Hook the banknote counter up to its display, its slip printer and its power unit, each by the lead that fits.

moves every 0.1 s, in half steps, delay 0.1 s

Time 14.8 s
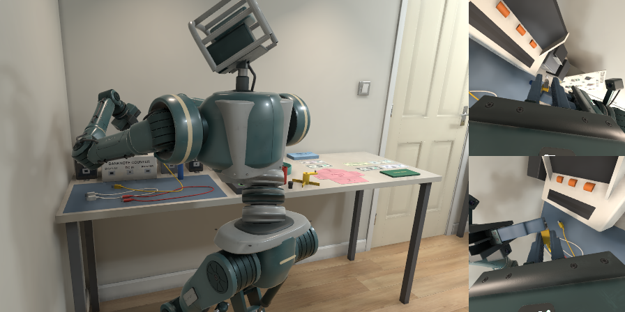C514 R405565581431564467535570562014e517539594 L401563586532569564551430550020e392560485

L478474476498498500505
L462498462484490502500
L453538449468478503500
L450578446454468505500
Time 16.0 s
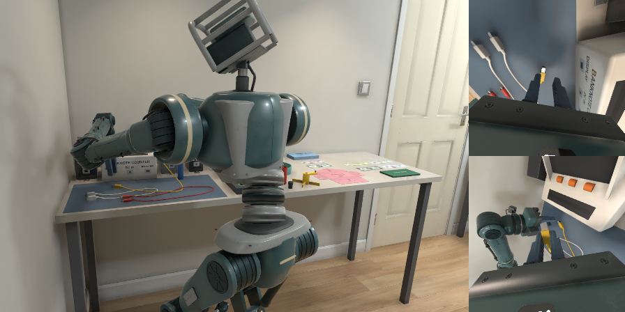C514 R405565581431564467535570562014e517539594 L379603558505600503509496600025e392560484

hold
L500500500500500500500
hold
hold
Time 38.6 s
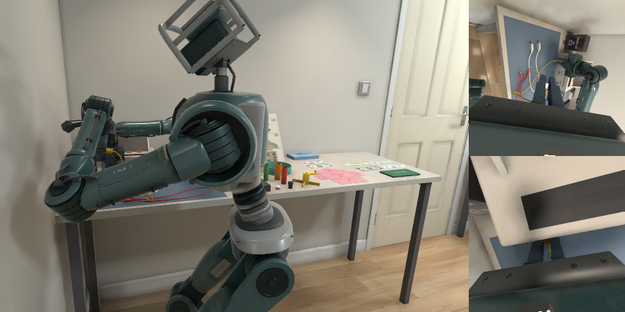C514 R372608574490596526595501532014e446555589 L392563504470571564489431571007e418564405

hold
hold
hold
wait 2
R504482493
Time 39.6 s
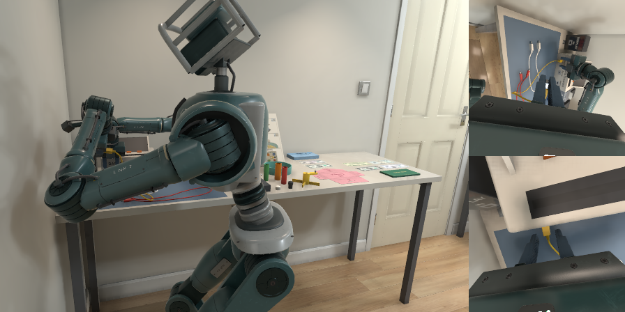C514 R373601570488596524594503535035e447553590 L392563504470571564489431571007e418564405

R528446433476448518500
R530446426474444518500
R530446426474442518500
R532448426473442521500
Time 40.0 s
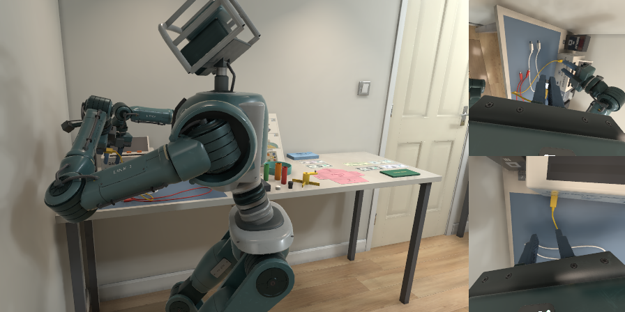C514 R379588557472596501575520563035e456546596 L392563504470571564489431571007e418564405

R534444425473442521500
R534444425473444521500
R534444425472442519500
R537442427472442519500
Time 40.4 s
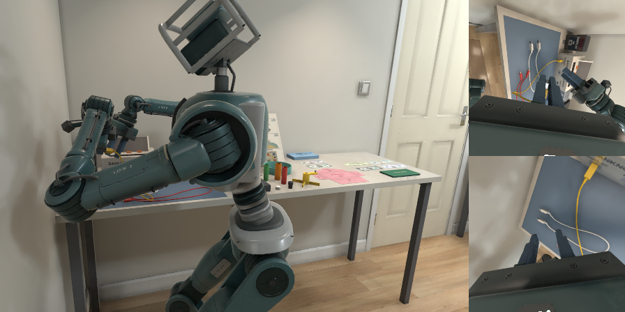C514 R386577541465589470539543582035e466539599 L392563504470571564489431571007e418564405

R537442428473442521500
R539442428473442521500
R538444430475444520500
R534450438476448518500
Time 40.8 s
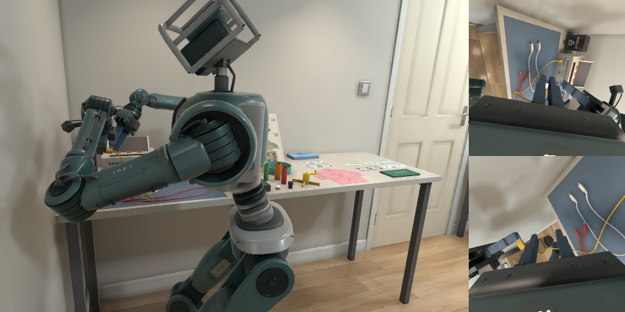C514 R394565525473575440496561579035e470535600 L392563504470571564489431571007e418564405

R530462445477454515500
R517486453486472508500
R506506463
R500508479
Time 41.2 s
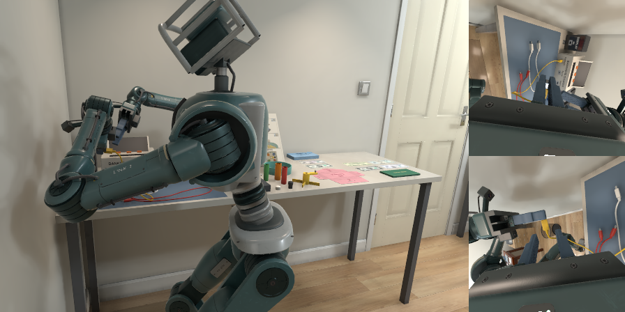C514 R400557514487563423466570563035e466539599 L392563504470571564489431571007e418564405

hold
hold
hold
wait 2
R495512491
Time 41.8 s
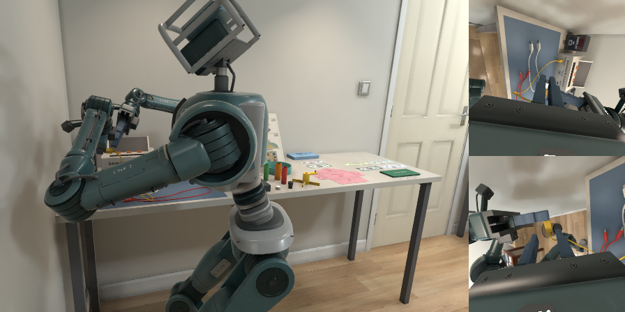C514 R400558511487563423466570563035e464540599 L392563504470571564489431571007e418564405

R490522482
R489524476
R491522476502500501500
R496520478
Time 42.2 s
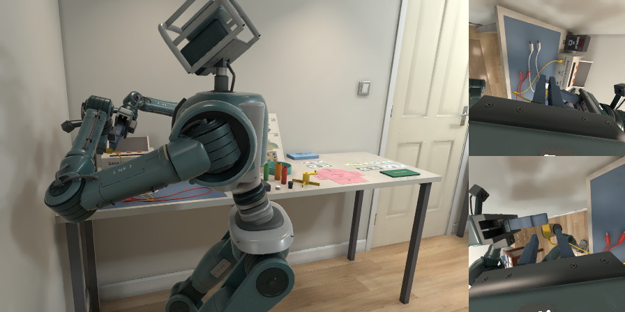C514 R398561508487563423466570563035e461543598 L392564504470571564489431571007e418564405

R496516480500500500500
R498510488
hold
hold
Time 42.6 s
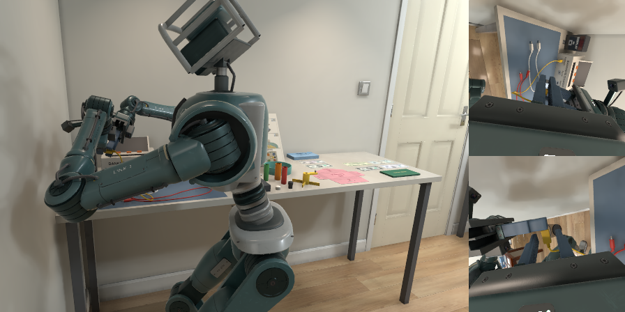C514 R397565504487563424466570563035e458546596 L392563504470571564489431571007e418564405

hold
R500500500500500500465
hold
hold
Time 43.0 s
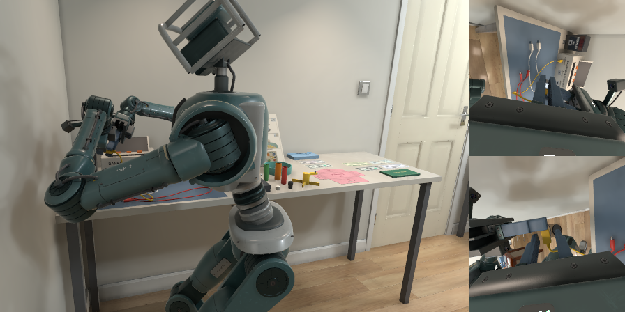C514 R397565504487563424466570563027e458546596 L392563504470571564489431571007e418564405

hold
hold
hold
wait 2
L500500500500500500513
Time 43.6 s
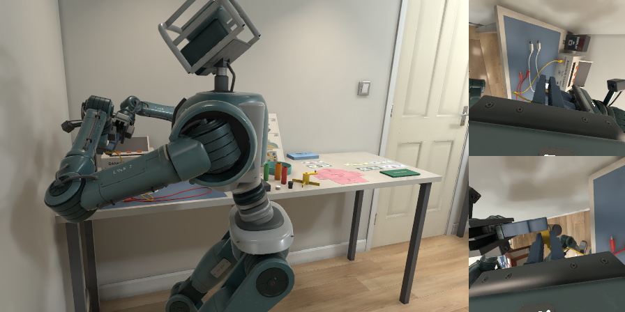C514 R397565504487563424466570563014e458546596 L392564504470571564489431571007e418564405

hold
hold
hold
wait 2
L502484485
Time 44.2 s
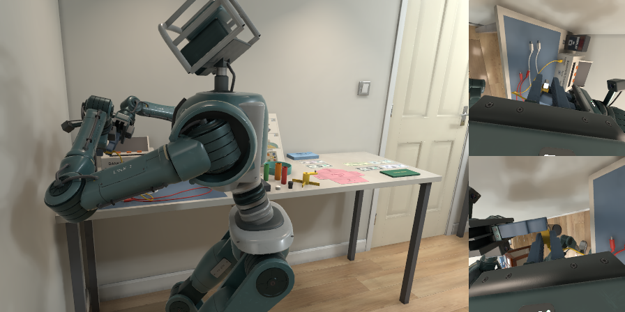C514 R397565504487563424466570563014e458546596 L392564504470571564489431571020e418564405

L506470465499498498503
L513474431496490493500
R499502502500502500500 L519494403492482488500
R488508516505510496500 L523518382488472481500
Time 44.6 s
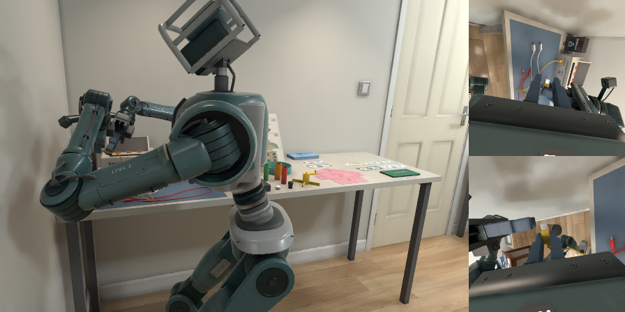C514 R397565504487563424466570563014e458546596 L393559496470572563485432571023e417563400

R474518533510522493500 L526536376486466475500
R454532555517536487500 L528544371486464473500
R438544573522548483500 L528546371486462475500e538508409
R429550586526556482500e493494498 L528546371484462475500e542486396
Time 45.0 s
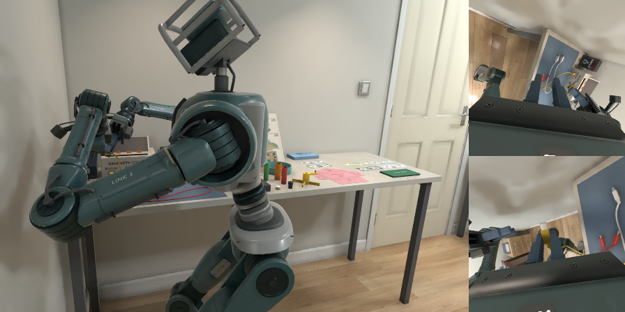C514 R392569510479569431480566572014e459545597 L399565471469582549459442571023e423566384

R427550593527560479500 L530546370484462474500e550470389
R428550596529560479500 L530546370486464473500e564468391
R430552596529560479500 L531546372486464473500
R430552596527560479500 L533544371486464473500
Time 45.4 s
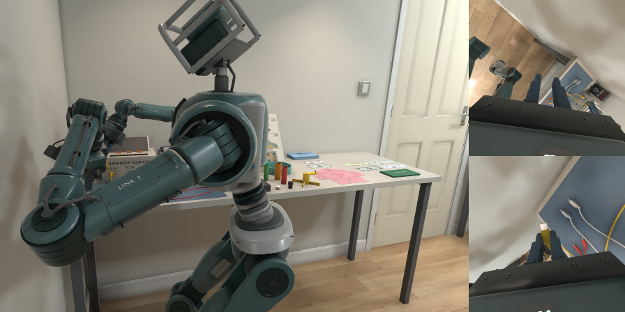C514 R377579530467584458523551583014e456545596 L405574443474591532432459561023e434562362

R431552598529562479500 L533544371486462473500
R434550595529560479500 L531542374484464474500
R438550594529560479500 L531542374484464474500
R439552591528560481500 L531540380486466475500
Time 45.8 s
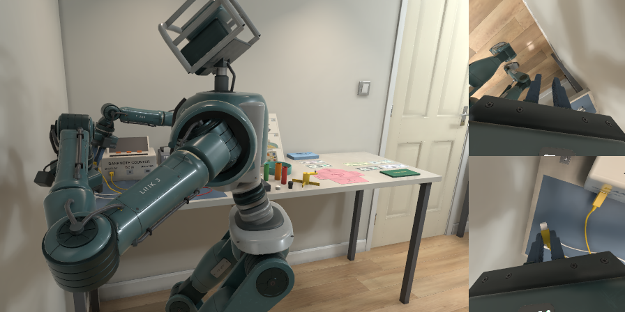C514 R363590550469595491564528572014e445549590 L412584416486597517412479543023e452559345

R442552584526556482500 L529534393487470479500
R446550572524550482500 L522526418489476484500
R455546551521540485500 L513516446492484488500
R459538525512522492500 L507508473496492493500
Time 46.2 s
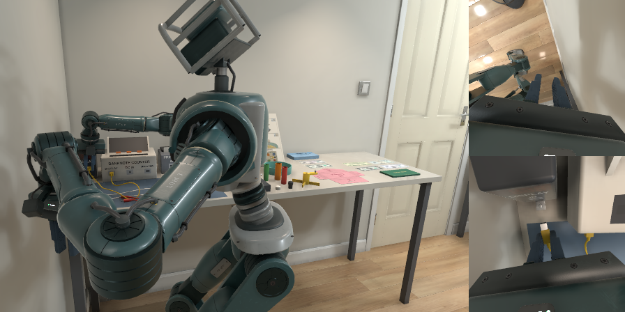C514 R350601568486597519591505542014e430553579 L418591394499600507403497522023e469553336

R465528502
R477516494
hold
hold
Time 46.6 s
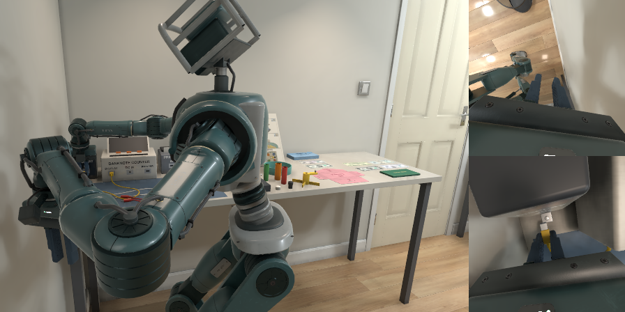C514 R344607571491596525594500533014e422554570 L419592390502600505402501519023e470552336

hold
L500500500
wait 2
R501500502
R502500506
R503502510
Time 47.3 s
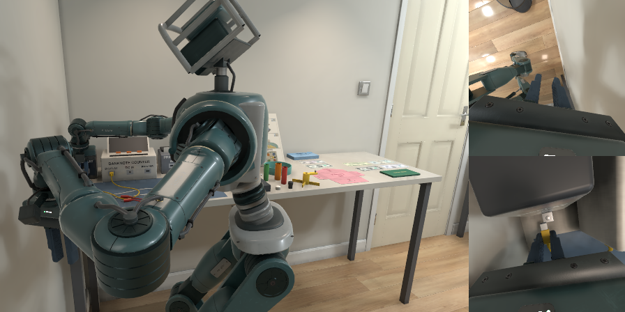C514 R344607571491596525594500533014e422554570 L419592390501600505402501519023e470552336

R503502510
R502502508
R502500508
R502500508
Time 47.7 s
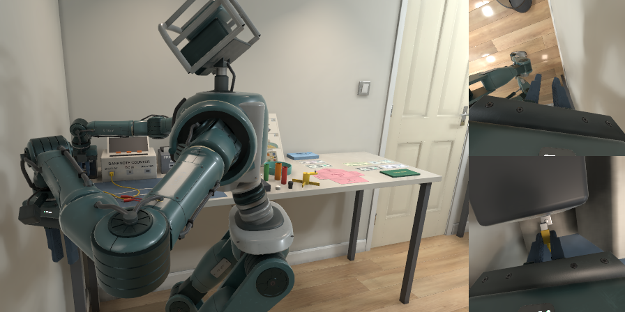C514 R344608573491596525594500533014e423554571 L419592390502600505402501519023e470552336

R500500506
R498502507
R497500509
R497500511
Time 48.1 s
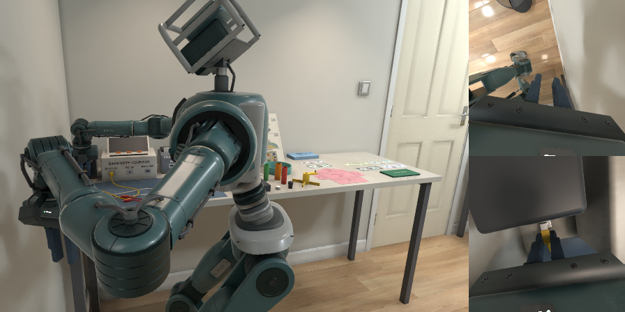C514 R344608575491596525594500533014e423554571 L419592390502600505402501519023e470552336

R497500511
R497500509
R495502512502500499500
R496500514
